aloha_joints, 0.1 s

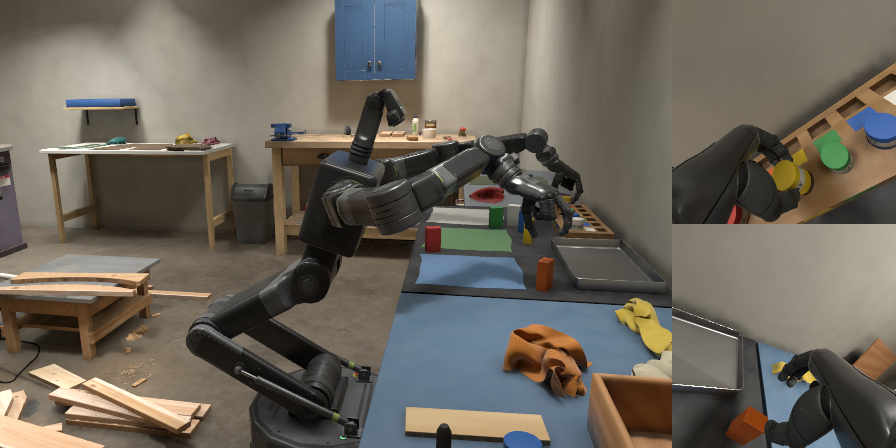R joints 129 65 -89 114 -124 93 -107, 579 -360 138, 22 -13 -97, 83 -49 26, 52, tips 15 13 124, 23 81 126, 6 80 125, -10 40 66, -21 39 60. L joints 119 36 -90 54 82 -66 20, 762 308 79, 0 0 -100, -100 0 0, 28, tips 15 -23 124, 24 -67 125, 6 -65 125, -10 -43 56, -22 -42 51. Torso joints 104. Base. Camera 320 -1647 459, -17 96 -24, 99 17 -2
[2.078, 0.624, -1.573, 0.941, 1.423, -1.149, 0.349, 0.29, 0.015, -0.023, 0.124, 0.024, -0.067, 0.125, 0.006, -0.065, 0.125, -0.010, -0.043, 0.056, -0.022, -0.042, 0.051, 2.250, 1.133, -1.556, 1.988, -2.171, 1.615, -1.860, 0.54, 0.015, 0.013, 0.124, 0.023, 0.081, 0.126, 0.006, 0.080, 0.125, -0.010, 0.040, 0.066, -0.021, 0.039, 0.060, 0.104, 0.000, 0.000, 0.000]

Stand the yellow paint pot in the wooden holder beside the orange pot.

[2.069, 0.630, -1.574, 0.950, 1.414, -1.135, 0.355, 0.14, 0.016, -0.044, 0.118, 0.022, -0.056, 0.122, 0.006, -0.055, 0.121, -0.010, -0.044, 0.056, -0.021, -0.041, 0.052, 2.250, 1.132, -1.556, 1.989, -2.171, 1.615, -1.860, 0.55, 0.015, 0.013, 0.124, 0.023, 0.081, 0.125, 0.006, 0.080, 0.125, -0.010, 0.040, 0.066, -0.021, 0.039, 0.060, 0.104, 0.000, 0.000, 0.000]
